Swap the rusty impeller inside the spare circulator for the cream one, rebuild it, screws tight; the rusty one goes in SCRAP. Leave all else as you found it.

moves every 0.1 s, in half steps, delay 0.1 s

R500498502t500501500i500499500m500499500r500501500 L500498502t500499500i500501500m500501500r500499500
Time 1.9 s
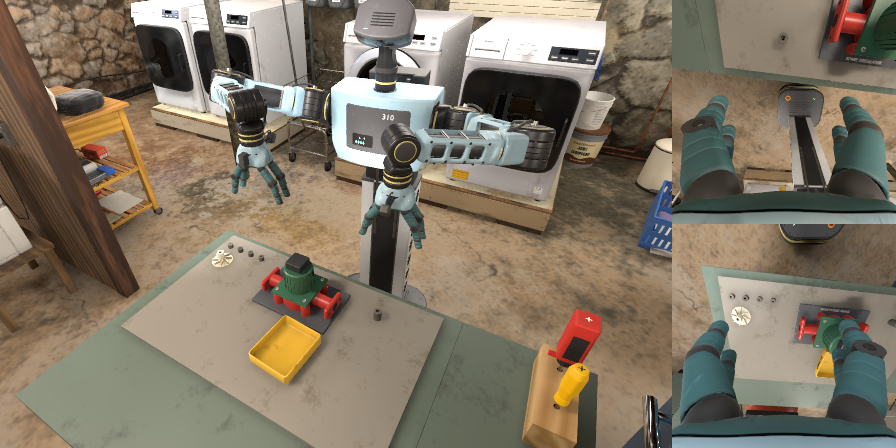C537 R449629455500600500592500460112t519434631i519566631m481566631r481434631e420586525 L530638422500600500408500540112t519566631i519434631m481434631r481566631e603594440

R493502505498494500500t500512500i500488500m500488500r500512500 L514498499494500503500t500488500i500512500m500512500r500488500
R481508510496486501500 L535494493485500507500t500488500r500488500
R468514516494476499500t500511499i500489499m500489499r500511499 L567492486472502513500t500489500i500511500m500511500r500489500
R455520522492468499500t500503500i500494500m500494500r500506500 L593488477459502518500t500496500i500504500m500504500r500496500
R442524527490458500500t500510501i500486501m500486501r500514501 L615486471449502524500t500490501i500515502m500515502r500485502
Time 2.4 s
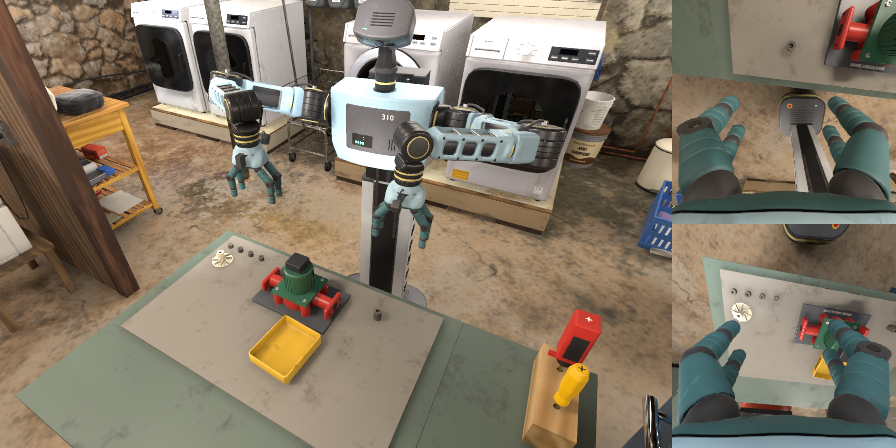C537 R445631456500600498595499469089t519447631i519553631m481553631r481447631e419587527 L536638419496599490408500540091t519553631i519446631m481446631r481554631e610594442

R430530531488450500500t500504500i500496500m500496500r500504500 L628484466444502525500t500496500i500504500m500504500r500496500
R421534533486444501500t500512500i500483500m500483500r500517500 L634484465442502527500i500502499m500502499r500498499
R417536534486442501500t500524497i500465494m500465494r500535494 L636486465440502525500t500494500i500508500m500508500r500492500
R415536534486442501500t500497499i500504499m500504499r500496499 L636486465440502525500t500481498i500528497m500528497r500472497
R417534534486444501500t500489500 L636486465440502525500t500494500i500509500m500509500r500491500e593568686
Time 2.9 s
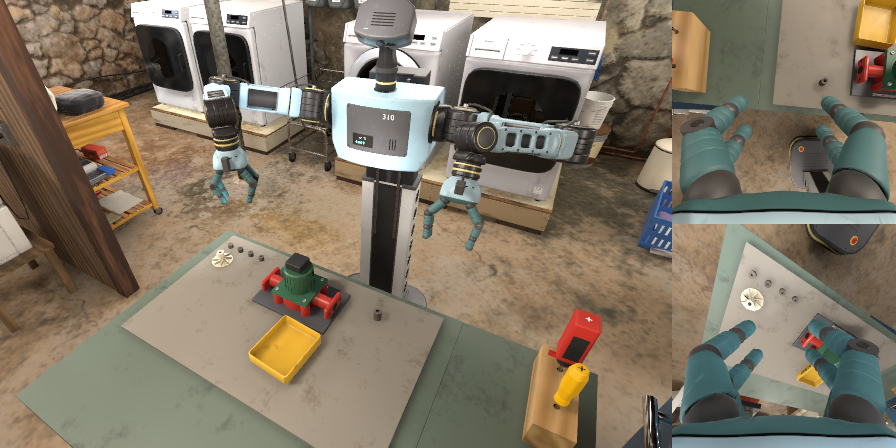C537 R428638462504599488599497510044t519466631i519527631m481527631r481473631e412596543 L565634410474582448410499543062t519540632i519462632m481462632r481538632e646607471

R421532533486446501500 L634486467442502525500t500508500i500490499m500490499r500510499e565566689
R430528529488452502500 L628486468444500525500t500513500e539562678
R442524525490460502500 L611490472451500521500e517550645
R453520519492468501500 L589492477460500517500
R468514512494478501500 L562494484472500511500
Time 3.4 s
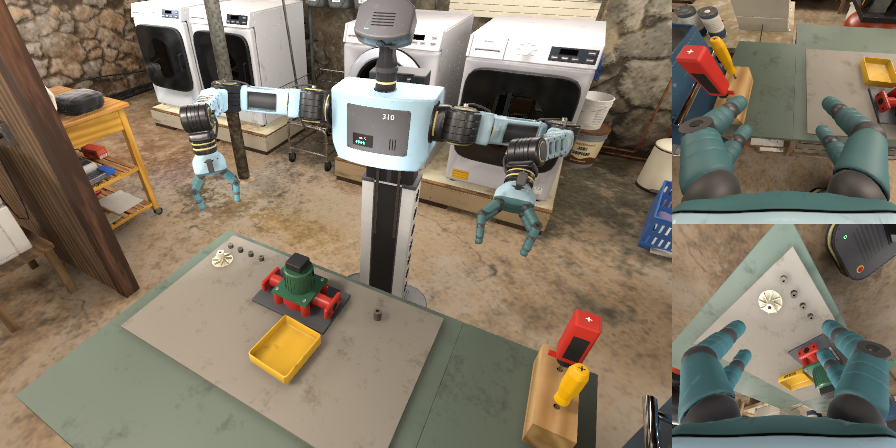C537 R415643468509598483591499541079t519452631i519547631m481547631r481453631e410601552 L587631403463554425410499544079t519548631i519453631m481453631r481547631e655617500

R481508508 L535496492
hold
hold
hold
hold
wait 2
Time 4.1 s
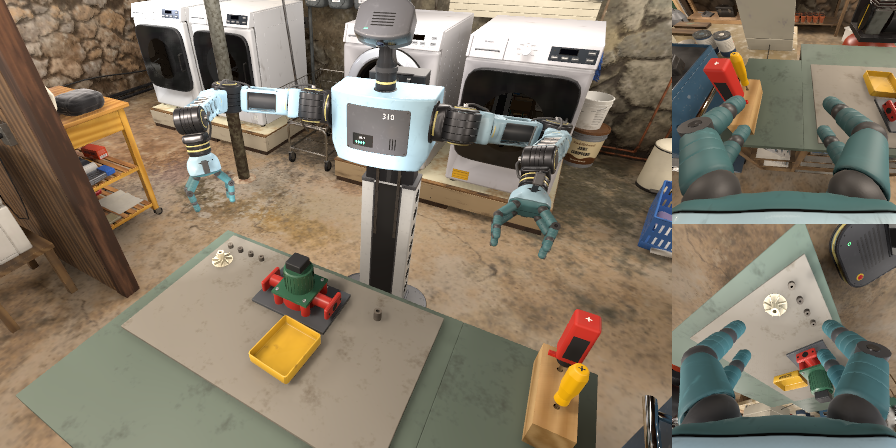C537 R412645469510598482588500547079t519452631i519548631m481548631r481452631e410602554 L593630401461546420410500544080t519548631i519452631m481452631r481548631e655620509

hold
R503498504 L501498504
hold
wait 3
B501504499
B504515497
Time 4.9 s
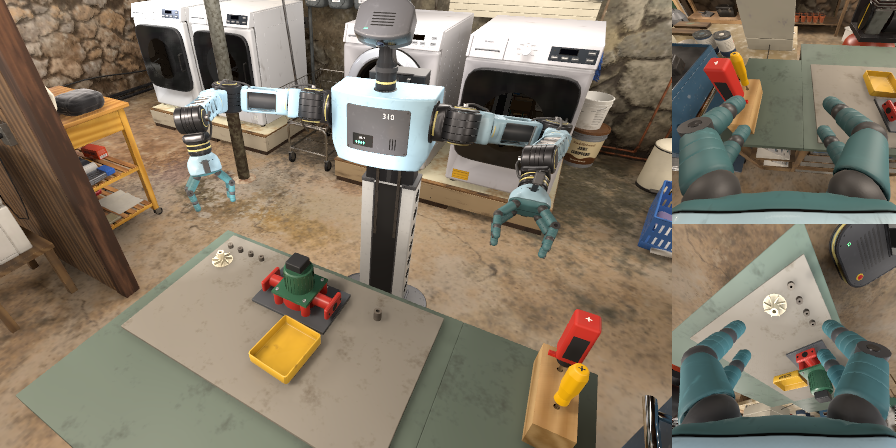C537 R412645469510598481588500547079t519452631i519548631m481548631r481452631e411602554 L593630401461546420410500544080t519548631i519452631m481452631r481548631e655620509

B509529495
B512542493
B514550492
B516553491
B515552491
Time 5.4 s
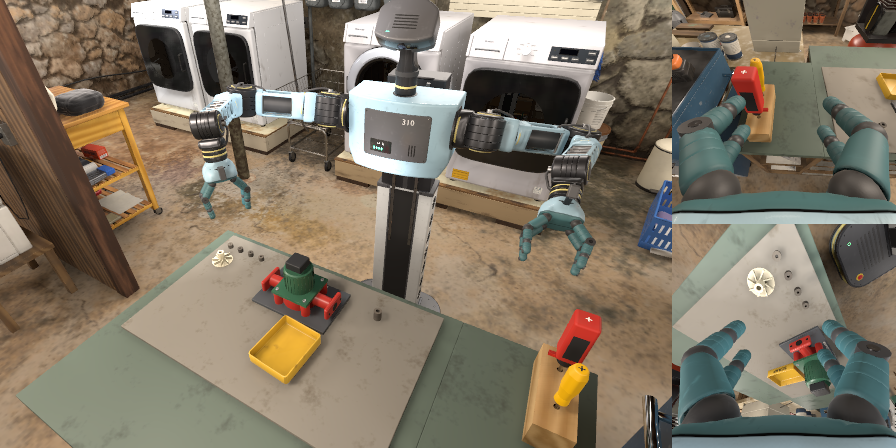C537 R429644456509598481589500545079t519452631i519548631m481548631r481452631e429602542 L608631384458546421412500547080t519548631i519452631m481452631r481548631e672620490

B513546492
B510536494
B507523496
hold
hold
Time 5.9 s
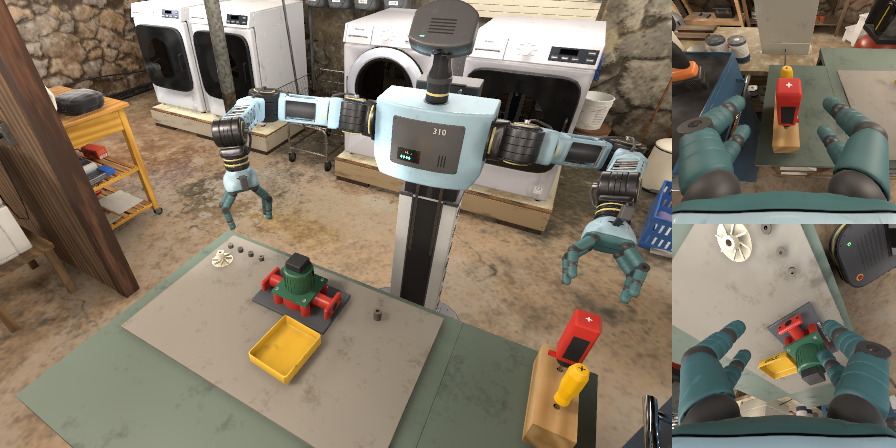C537 R441644447508598481590500543079t519452631i519548631m481548631r481452631e442602534 L618631371457546422413500549080t519548631i519452631m481452631r481548631e684620477

hold
hold
hold
hold
hold
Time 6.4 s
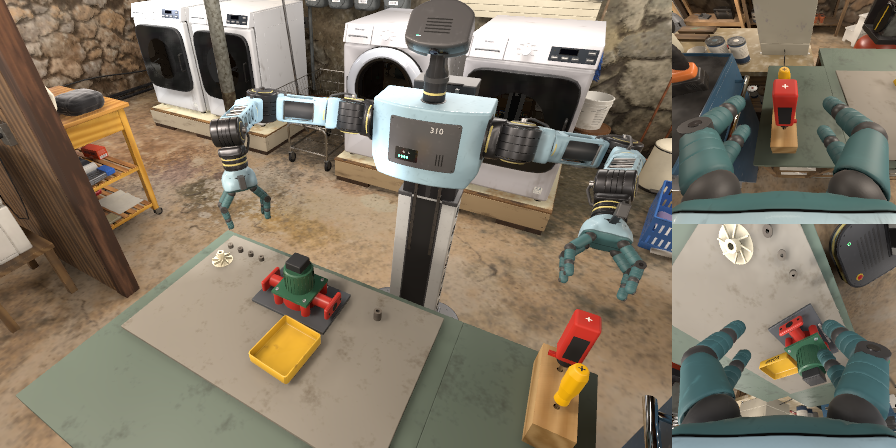C537 R439645448509598481590500543079t519452631i519548631m481548631r481452631e442602534 L617630372457546422413500548080t519548631i519452631m481452631r481548631e684620477

hold
hold
hold
hold
L500502500t500499500i500501500m500501500r500499500
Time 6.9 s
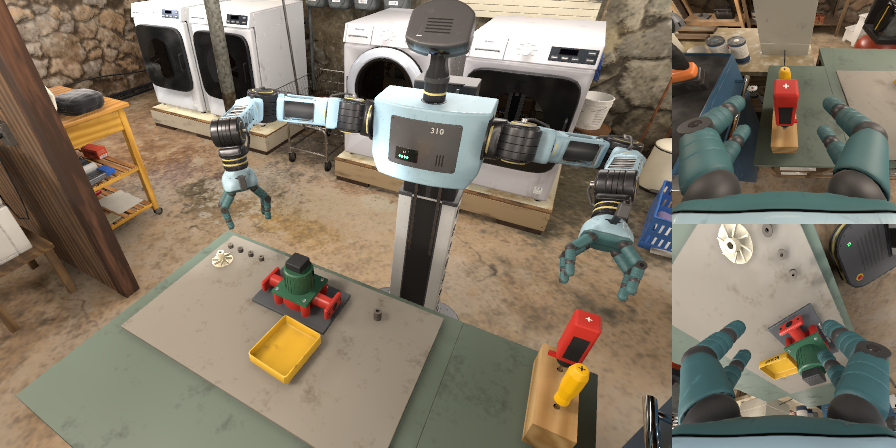C537 R439645448509598481590500543079t519452631i519548631m481548631r481452631e442602534 L617630372457546422413500548080t519548631i519452631m481452631r481548631e684620477

L494514489t500489500i500511500m500511500r500489500
L483530477t500491500i500513500m500513500r500487500
L475548462t500497500i500503500m500503500r500497500
L469560451t500499500i500502500m500502500r500498500
L466560449500502500500t500485498i500520497m500520497r500480497
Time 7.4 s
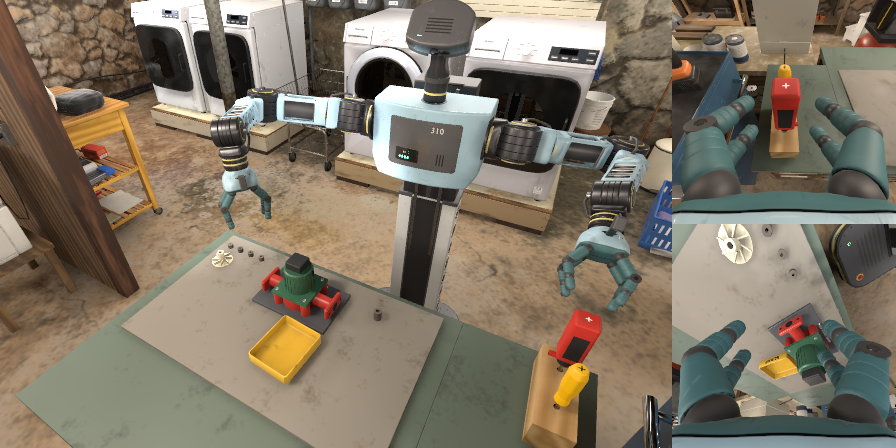C537 R439645448509598481590500543079t519452631i519548631m481548631r481452631e442602534 L613637366457546422413500548064t519541631i519460631m481460631r481540631e684618470

L469552455t500496500i500503500m500503500r500497500
L474542460t500490499i500515498m500515498r500485498
L479534465t500506501i500492501m500492501r500508501
L488522478
L494512489i500490500m500490500r500510500
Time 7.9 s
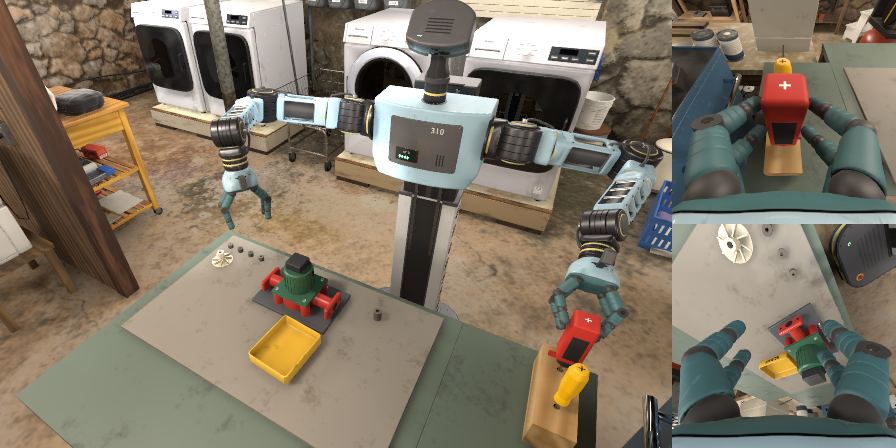C537 R440645448509598481590500543079t519452631i519548631m481548631r481452631e442602534 L608646358456546423413500549048t519533631i519469631m481469631r481531631e682616460

Lt500502500i500496500m500495500r500504500
Lm500498500
L500498502
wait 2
Lt500488500i500512500m500512500r500488500
hold
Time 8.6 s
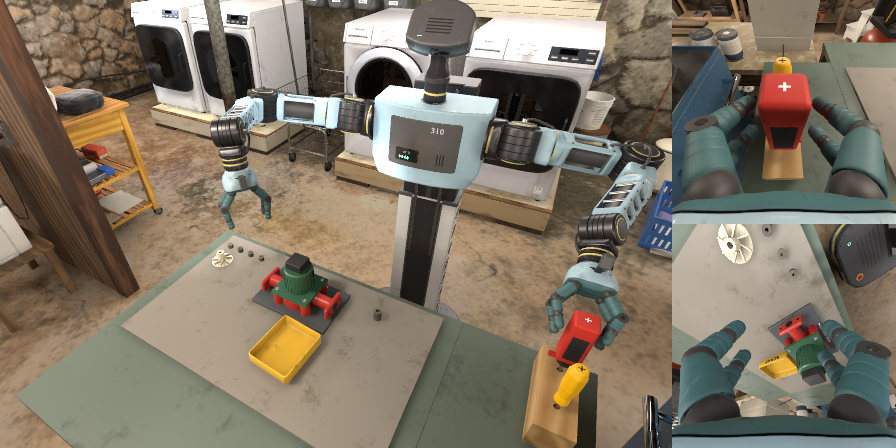C537 R439645448509598481590500543079t519452631i519548631m481548631r481452631e442602534 L608647357456546423413500549057t519537631i519463631m481463631r481537631e682616458

Lt500488500i500512500m500512500r500488500
Lt500487500i500513500m500513500r500487500
Lt500494498i500510498m500509498r500491498
Lt500482493i500529489m500528489r500473489
Lt500471486i500544476m500544476r500459477
Lt500468484i500547471m500547471r500455472
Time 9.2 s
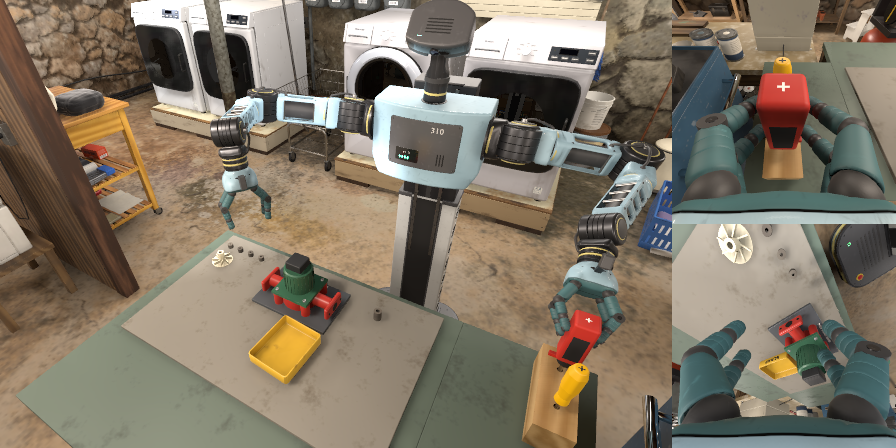C537 R439645448509598481590500543079t519452631i519548631m481548631r481452631e442602534 L608647357456546422413500549035t519525631i519474632m481473632r481525631e682616458

R506498499498498498500 L501486504
R517498491497492496500 L501466504r500456473
R531496482495486493500 L500436502e500502500
R544496472492482491500 L500408502e499500496
R555494466490478488500 L495390505e498498490
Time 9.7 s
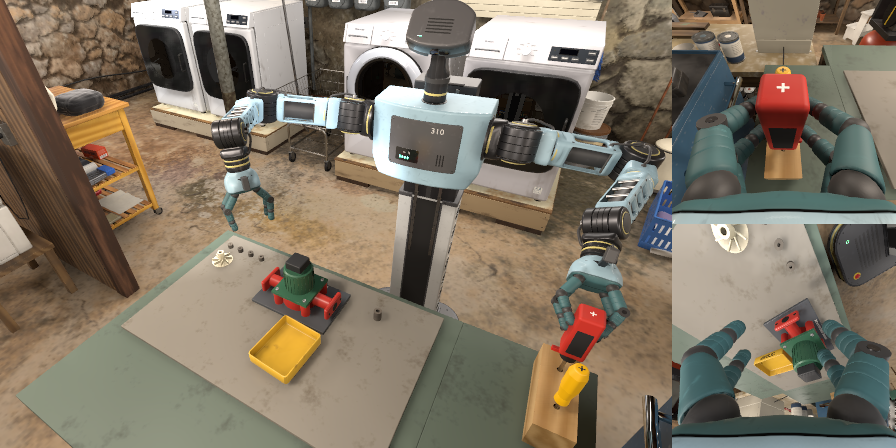C537 R443645446512597480588499547079t519452631i519548631m481548631r481452631e442602533 L608641357457546423413500549035t519525630i519474632m481474632r481525631e682616458

R562494460489474486500 L488386510498504500500e495494483
R563494458489472484500 L465404521498512502500
R565494456487470484500 L435434536498526502500
R565494456487470484500 L407464550500538502500
R565494456487472484500 L392480556500544500500
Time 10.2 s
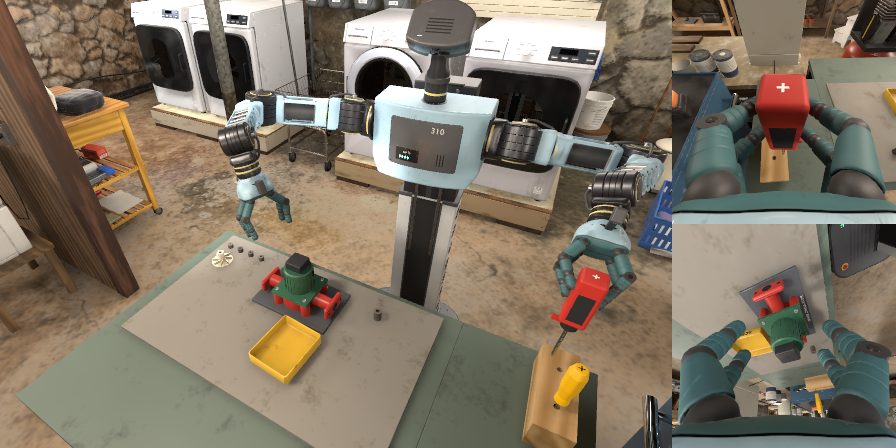C537 R457643435527593476576495565079t519452631i519548631m481548631r481452631e442601525 L599622362447546428419499559035t519524630i519474632m481474632r481525631e681614454

R567496455487472484500 L387488559498546500500
R567494455487472484500 L383492562498546502500
R567494455487470484500 L384494564498546502500
R567494455487470484500 L384492564500548502500
R567494455487472484500 L381492562500548502500
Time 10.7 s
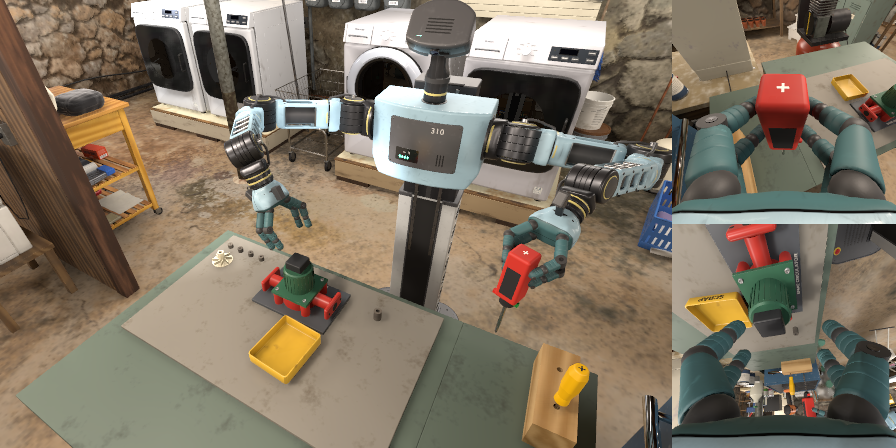C537 R470642426541588476561493579079t519452631i519548631m481548631r481452631e443602517 L577620373429545446440500580035t519524630i519474632m481474632r481524631e678611447

R565494456487472484500 L381492562500548502500
R565494456487472484500e517502440 L381492562500546502500
R567494453487472484500 L381494562500546502500e444468429
R567494453487472484500 L381494562500546502500t500470486e436464428
R567494455487472484500 L383494560498546502500e426464428
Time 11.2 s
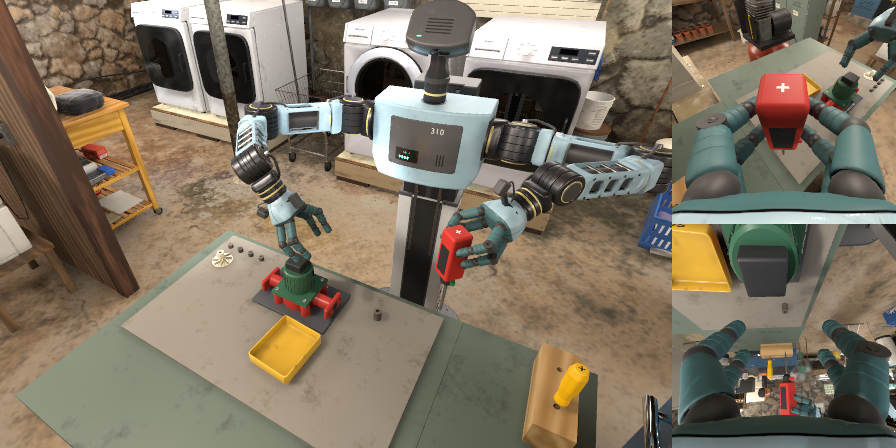C537 R486641415557580480540495591079t519452631i519548631m481548631r481452631e447603503 L549619387414545476473499596035t519524630i519474632m481474632r481524631e667603431

R565494457487472484500 L385492560498546502500
R562496460487474486500 L388492557498544502500
R554496464490478488500 L402492553501538504500
R546496471492482489500 L419494543501532504500
R531496480493488493500 L445496531500522502500
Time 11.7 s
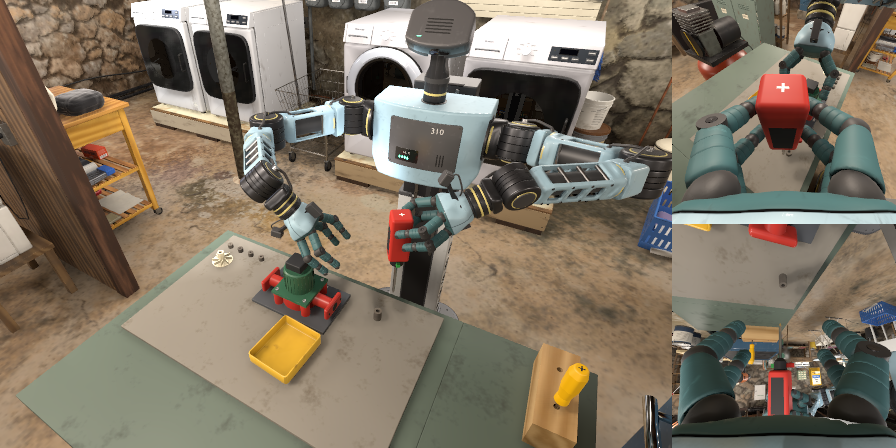C537 R497640407567573485524498597079t519452631i519548631m481548631r481452631e452605493 L529618398410544501500499600035t519525630i519474632m481474632r481524631e654599420

R519496490 L471496518
R508498499498498498500 L490498510
hold
hold
L500498502
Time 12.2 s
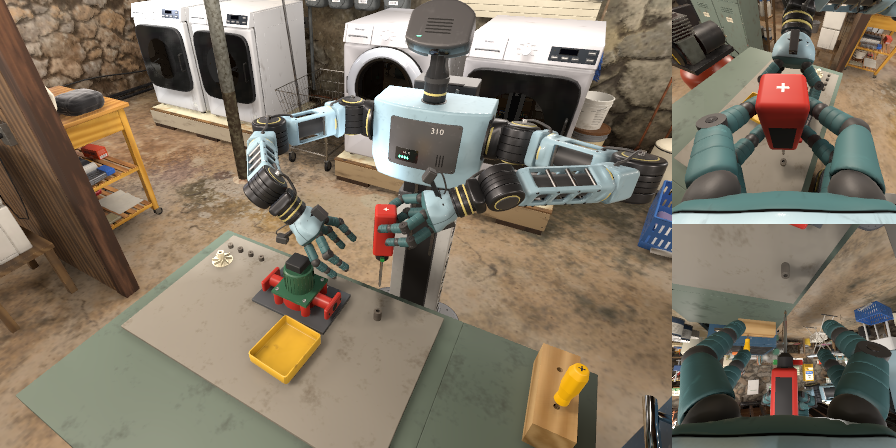C537 R500640405569571486520500598079t519452631i519548631m481548631r481452631e454607489 L523618401411544507507498600035t519525630i519474632m481474632r481524631e647600416

R505500503
R524498500
R548496493
R569494489
R581494485
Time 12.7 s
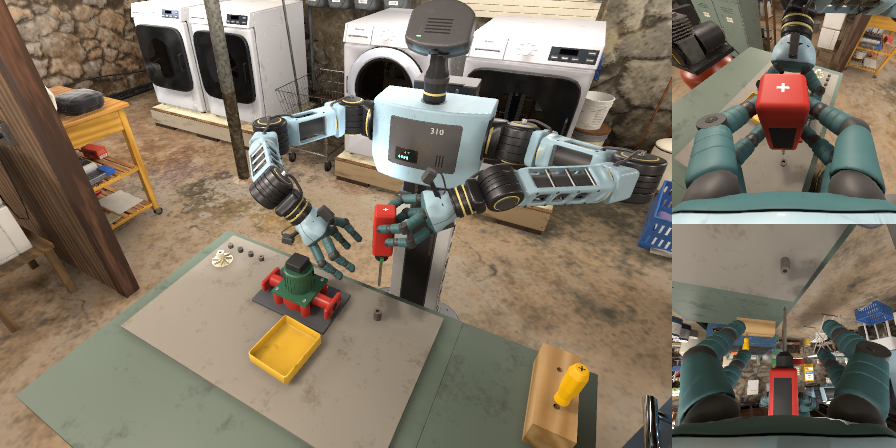C537 R506640404569571486520500598079t519452631i519548631m481548631r481452631e456606487 L523618401411544507507498600035t519525630i519474632m481474632r481524631e647600416

R569494479
R546496473
R523496471
R507498474498500498500
R503498481
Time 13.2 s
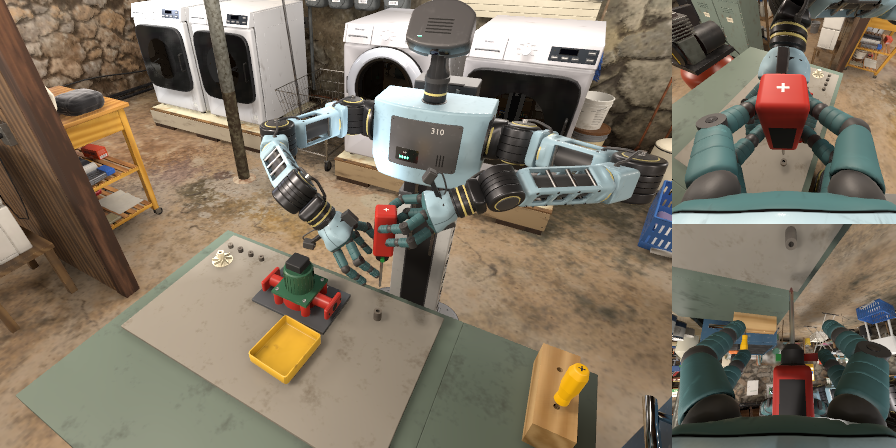C537 R516639398569571487519500598079t519452631i519548631m481550631r481452631e461606481 L524618400411544507507499600035t518525630i519474632m481473632r481524631e647600416

R499498486498500500500
Rm500495501
Rm500493501
Rm500496501 L501498504500500502500
hold
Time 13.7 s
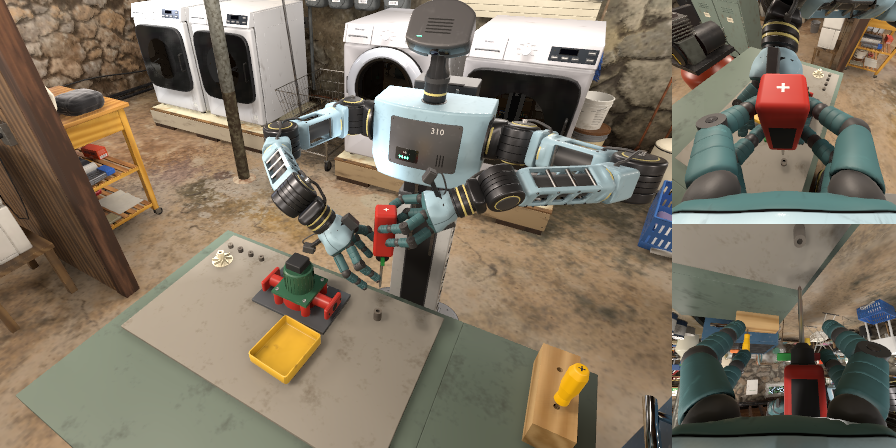C537 R516639396569571486519500598079t519452631i519548631m481550631r481452631e463606479 L523618400410544507507499600035t518525630i519474632m481473632r481524631e647600416

Rm500496501
Lt500470487i500547470
R500500512
R501500530m500496500
R488498543m500496500
R461498542m500499500
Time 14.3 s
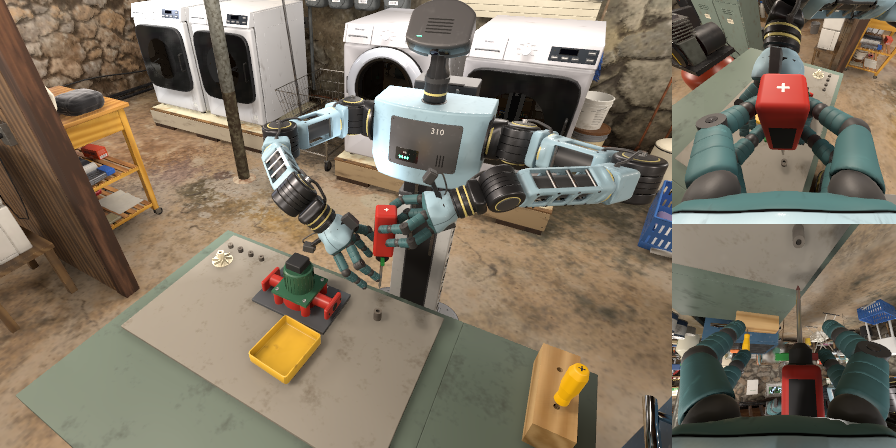C537 R516639398569571486519500598079t519452631i519548631m481547631r481452631e460606482 L524618400410543507507499600035t518525630i519474632m481473631r481524631e647600416

R428498538m500501500 L488498512500494500500
R399500535m500502500 L470500524500482498500e479458498
R387500539502504502500 L452502539500472498500e464424501
R389502549507514507500 L440504552500466498500e445408502
R397502558510526512500 L436504559500462498500e432430494
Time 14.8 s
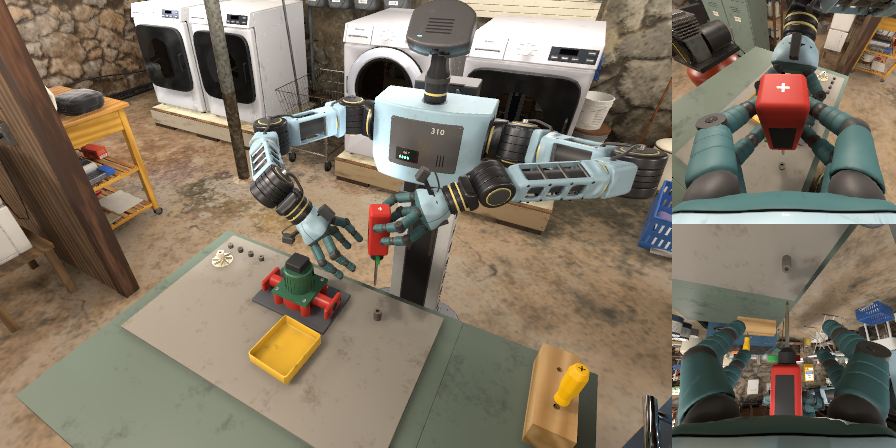C537 R499639405569571485521500598079t519452631i519548631m481547631r481452631e452607492 L518619403411545498497499600035t518525630i519474632m481473631r481524631e642590416

R399504569516536519500 L431504566500458500500
R399506580518544523500 L424502565498454502500
R396508584521548527500 L418498564499450504500
R396508586521550527500 L416498564499448504500e344486490
R394508589523550526500 L418504564499450504500e337472512
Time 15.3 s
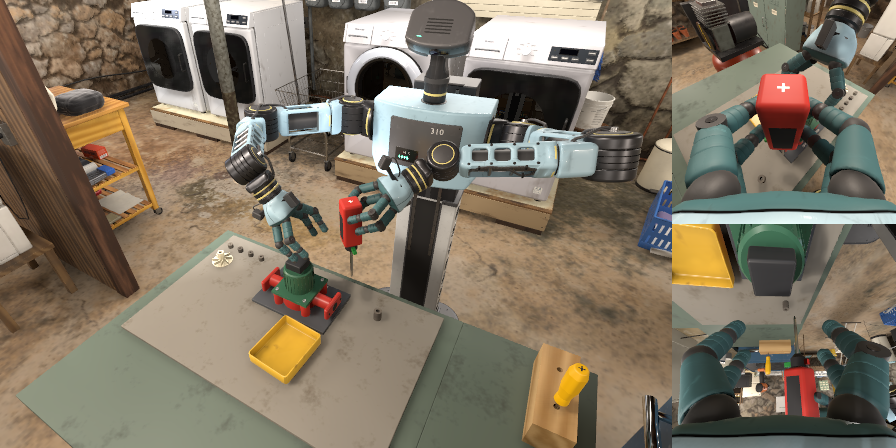C537 R479641418554581477545495589079t519452631i519548631m481548631r481452631e445604508 L505621414416546473470500595035t518525630i519474632m481473631r481524631e626586412

R394508589523550526500 L423512559498456502500e344476525
R396508588523550526500 L440526539498470502500e378496524
R398508586522550529500 L459538520e419514515
R403508581521548527500 L479536506
R412506573521546525500 L494526499
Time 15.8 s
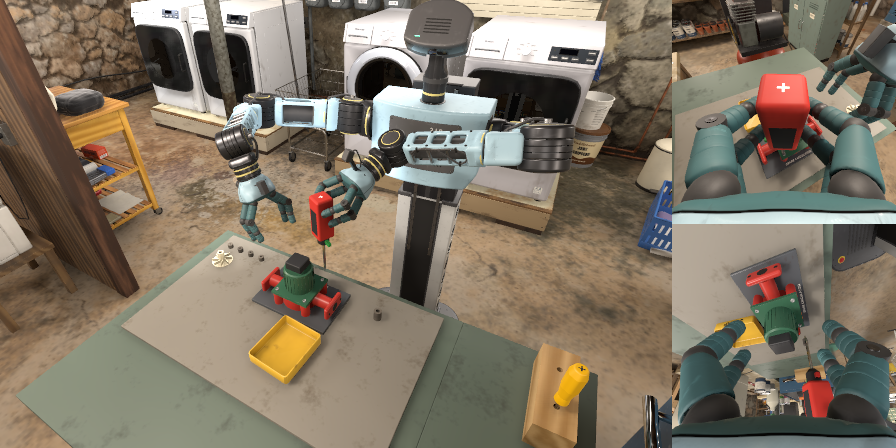C537 R453644438527593475577495563079t519452631i519548631m481548631r481452631e442602529 L489626423426545451445500584035t518525630i519474632m481473631r481524631e596584415

R426504562518538521500 L502512500
R442504549513530518500
R465502531508518511500
R484500515
L502498502
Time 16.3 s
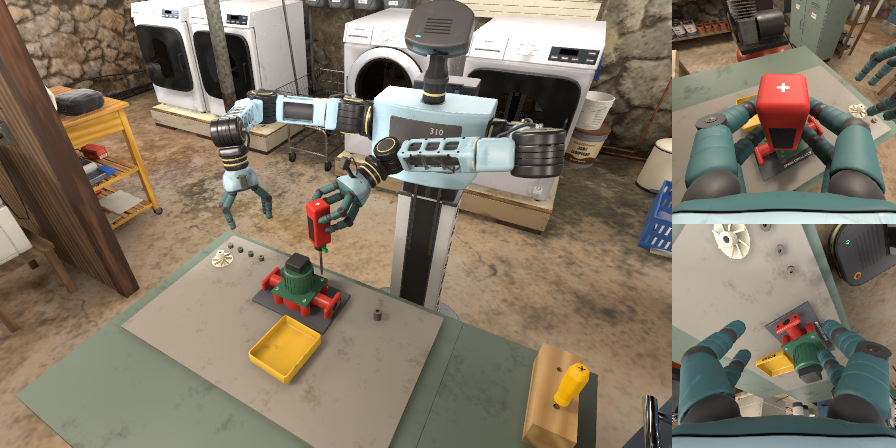C537 R440645449511597480590499544079t519452631i519548631m481548631r481452631e442603535 L489629423425545451445500583035t518525630i519474632m481473631r481524631e596585415

R500498502
Lt500471488m500547471
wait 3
R504498501
R506498501 L506498501
L508498501
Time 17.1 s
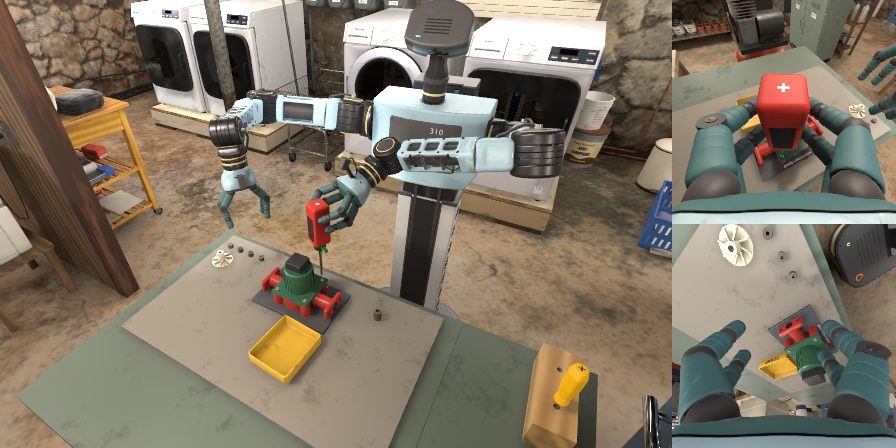C537 R439645449509598481590500543079t519452631i519548631m481548631r481452631e442603535 L488629423425545451445500583035t518525630i519474632m481474631r481524631e595585415

hold
R504496501
L504496501
hold
hold
L502504500
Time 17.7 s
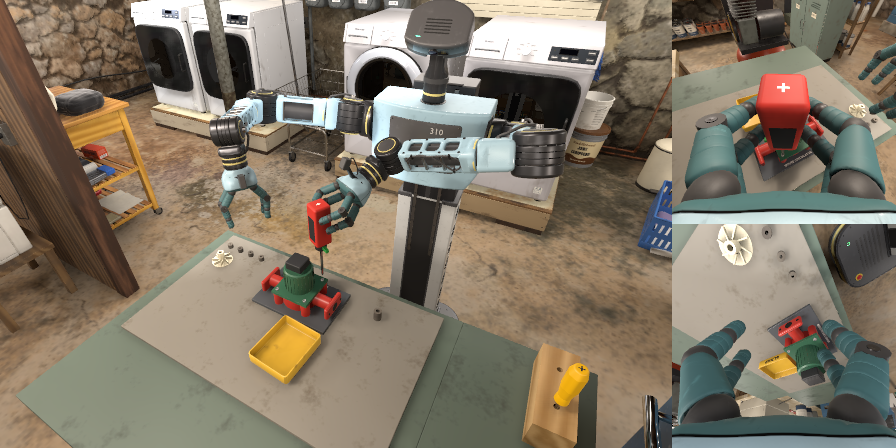C537 R439645449510598481590500543079t519452631i519548631m481548631r481452631e442603535 L489629423425545451445500583035t518525630i519474632m481474631r481524631e596585415

L502510498
L502514498
L504512499
L504512501
L505514503
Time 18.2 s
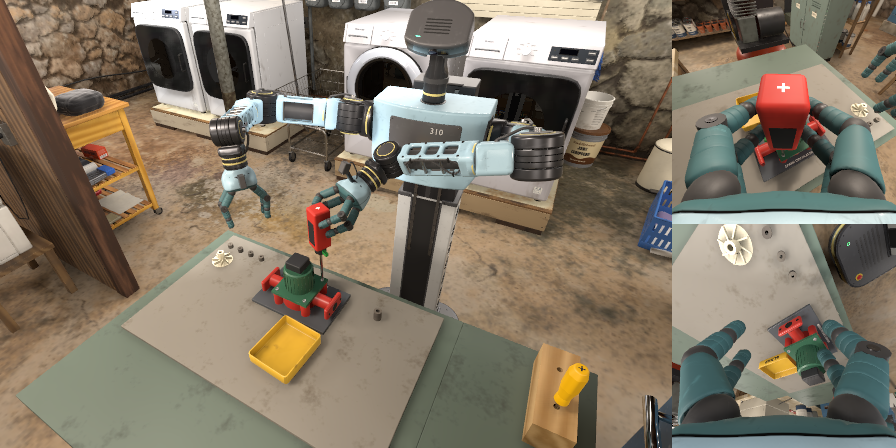C537 R439645449509598481590500543079t519452631i519548631m481548631r481452631e442603535 L489631422426545451445500583035t518525630i519474632m481474631r481524631e595587415

L505514503
L504512501
hold
hold
hold
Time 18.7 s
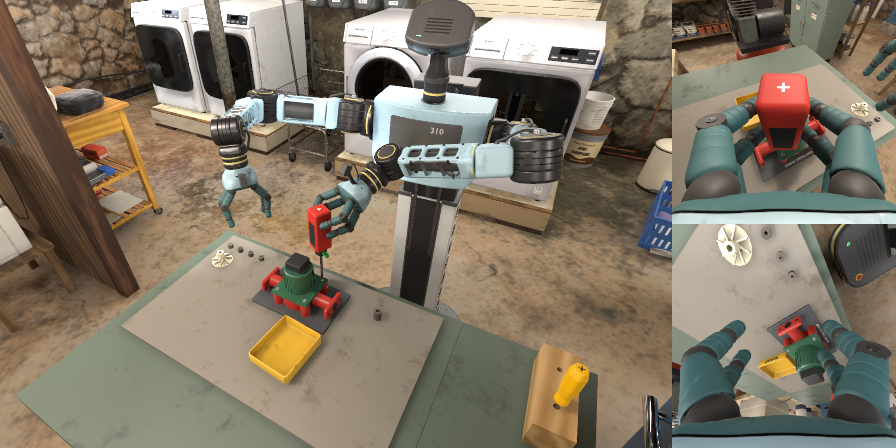C537 R439644450509598481590500543079t519452631i519548631m481548631r481452631e442603535 L489632423425544451445500583035t518525630i519474631m481474631r481525631e595588414

hold
hold
hold
hold
hold
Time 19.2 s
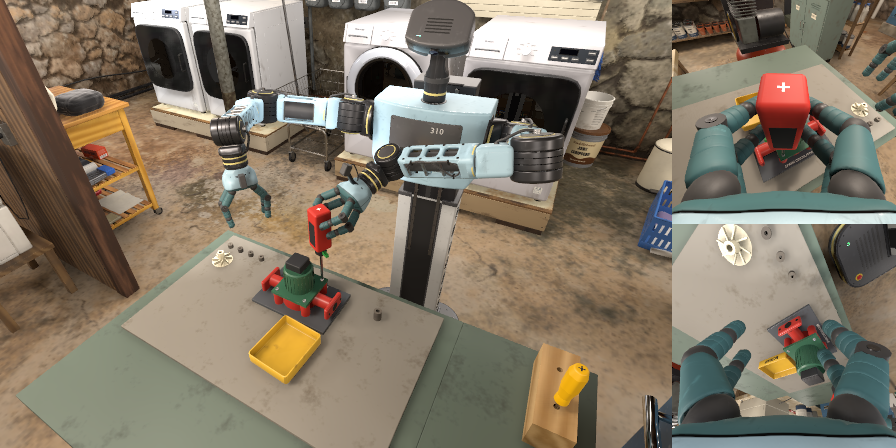C537 R439645449509598481590500543079t519452631i519548631m481548631r481452631e442603535 L489632423425544451445500583035t519525630i519474631m481474631r481525631e595588414

hold
hold
hold
hold
hold
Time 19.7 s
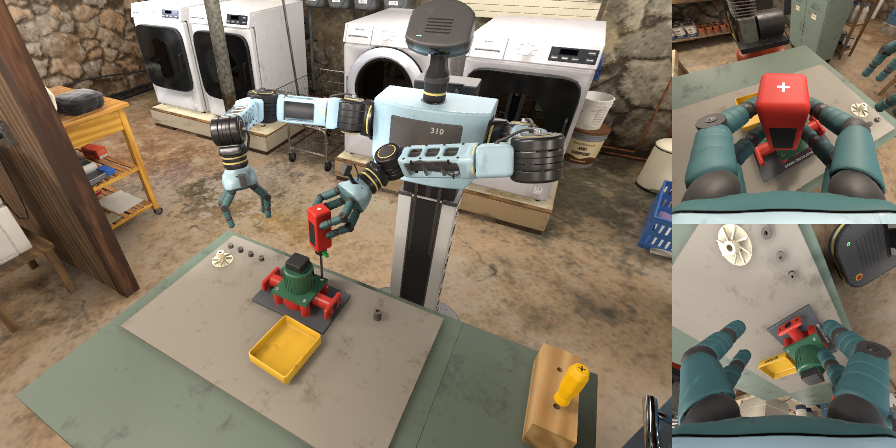C537 R439645449509598481590500543079t519452631i519548631m481548631r481452631e442603535 L489632423425544450445500583035t519525630i519474631m481474631r481525631e595588414

L500512500t500469485i500546472m500546472
hold
hold
L502512500
hold
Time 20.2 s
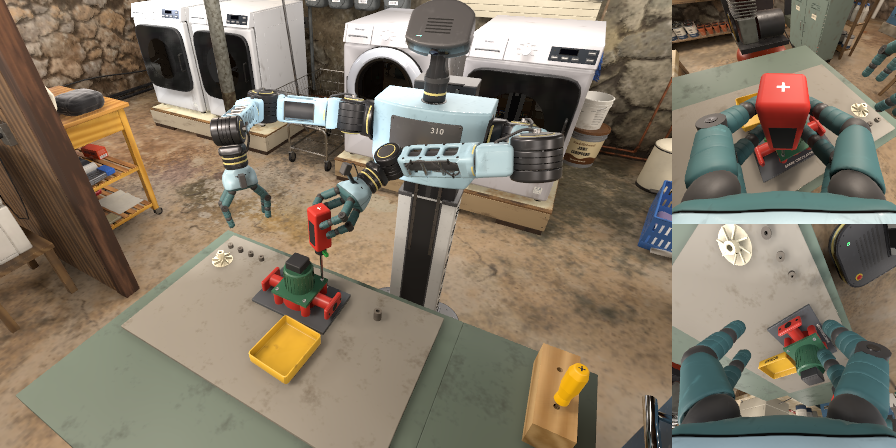C537 R439645449509598481590500543079t519452631i519548631m481548631r481452631e442603535 L489632423425544450445500583035t519525630i519474631m481474631r481524631e595588415

hold
hold
hold
L500512498
hold
